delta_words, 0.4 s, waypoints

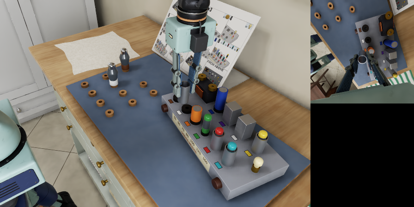R 76 402 529, -1 100 0, 92 1 40, 28. Base. Camera 600, 0 66 75, 100 0 0

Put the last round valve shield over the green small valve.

R right 60 up 11 near 41 tipaway 0 close 28 B500500500
